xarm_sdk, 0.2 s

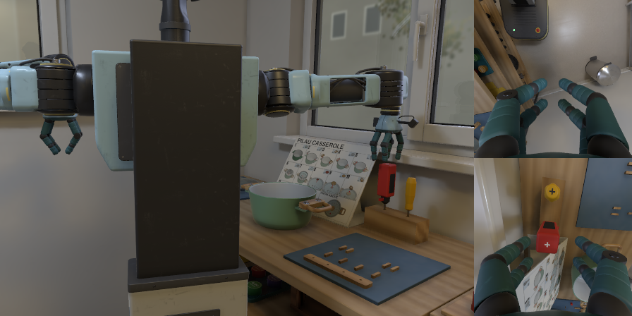R 281 -707 253, 0 1 -100, -43 90 1, 65, tips 19 -41 131, 19 40 131, -19 40 132, -19 -41 132. L 355 279 291, 0 0 -100, -1 100 0, 16, tips 19 16 131, 19 -16 131, -19 -16 131, -19 16 131. Base. Camera -795 90 446, 95 -26 -16, -26 -97 1
right.set_servo_cartesian([281.3, -706.7, 253.3, 179.4, 0.4, -154.5])
right.set_gripper_position(492)
right.move_thumb(18.6, -40.5, 131.3)
right.move_index(18.6, 40.4, 131.2)
right.move_middle(-18.6, 40.4, 131.6)
right.move_ring(-18.6, -40.7, 131.5)
left.set_servo_cartesian([355.0, 278.9, 291.3, -179.8, 0.2, -179.6])
left.set_gripper_position(123)
left.move_thumb(18.6, 16.0, 131.2)
left.move_index(18.6, -16.3, 131.0)
left.move_middle(-18.6, -16.1, 131.2)
left.move_ring(-18.6, 16.1, 131.3)
base.move(0.0, 0.0, 0.0)

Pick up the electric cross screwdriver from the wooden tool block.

right.set_servo_cartesian([275.2, -724.1, 253.3, 180.1, 0.0, -160.1])
right.set_gripper_position(494)
right.move_thumb(18.6, -40.0, 131.3)
right.move_index(18.6, 40.8, 131.2)
right.move_ring(-18.6, -41.0, 131.5)
left.set_servo_cartesian([355.1, 279.2, 291.2, -179.9, 0.2, -179.6])
left.set_gripper_position(121)
left.move_thumb(18.6, 16.5, 131.6)
left.move_index(18.6, -16.6, 131.2)
left.move_middle(-18.6, -16.0, 130.8)
left.move_ring(-18.6, 15.9, 131.3)
